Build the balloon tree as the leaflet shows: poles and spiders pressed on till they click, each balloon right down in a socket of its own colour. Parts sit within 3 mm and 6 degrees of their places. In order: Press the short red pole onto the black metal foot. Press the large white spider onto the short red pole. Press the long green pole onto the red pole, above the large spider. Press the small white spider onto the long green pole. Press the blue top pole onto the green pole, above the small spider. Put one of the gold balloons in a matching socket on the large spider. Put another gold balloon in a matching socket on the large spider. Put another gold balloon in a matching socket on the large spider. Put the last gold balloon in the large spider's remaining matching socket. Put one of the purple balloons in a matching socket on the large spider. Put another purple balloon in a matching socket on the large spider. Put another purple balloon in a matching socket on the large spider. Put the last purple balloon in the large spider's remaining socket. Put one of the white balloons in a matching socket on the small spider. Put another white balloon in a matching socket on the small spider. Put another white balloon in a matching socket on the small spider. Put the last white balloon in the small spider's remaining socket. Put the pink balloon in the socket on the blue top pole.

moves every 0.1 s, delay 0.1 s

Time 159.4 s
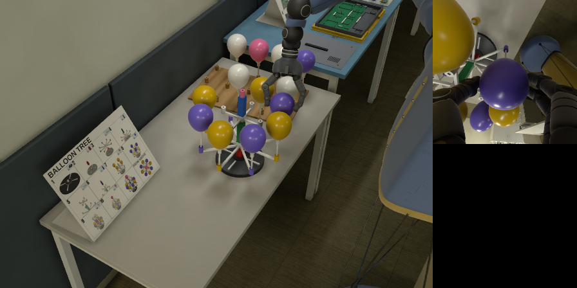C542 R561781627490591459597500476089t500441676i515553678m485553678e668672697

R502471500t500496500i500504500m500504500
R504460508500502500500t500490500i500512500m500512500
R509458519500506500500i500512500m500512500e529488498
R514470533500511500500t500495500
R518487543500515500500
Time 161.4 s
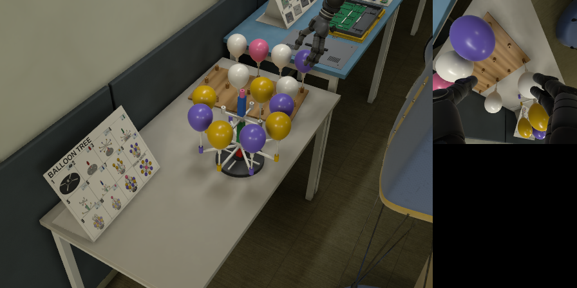C542 R593780716459591490522499402111t500432676i515567678m485566678e727673683

R515506540501516500500
R512505530501513500500
R508503519501508500500
R504500508501504500500
hold
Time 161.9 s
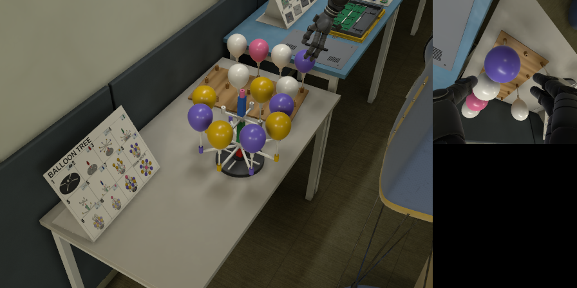C542 R599783731458591498502499400111t500432676i515567678m485566678e728672682

hold
hold
R500498499
hold
R500503499t500506500i500494500m500494500
R500511501
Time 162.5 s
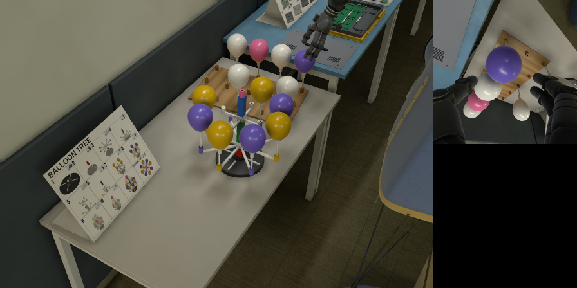C542 R599783731458591499502500400111t500432676i515566678m485566678e728672682

R501520502i500494500m500494500
R501525502i500494500m500494500
R501525500i500494500m500494500
R501520499t500502500i500494500m500494500
R501513499t500503500i500494500m500495500
